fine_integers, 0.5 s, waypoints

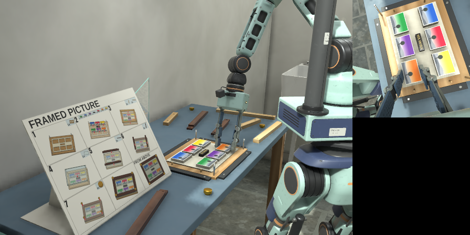R 145 324 37, -25 18 -95, 61 79 -1, 45. Base. Camera -1103 680 516, 95 -13 -29, -13 -99 2
14517,32403,3659,-9154,-26909,-1347,4534,0,0,0

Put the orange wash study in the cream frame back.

14511,32402,3650,-9148,-26960,-1503,6034,-21,15,0
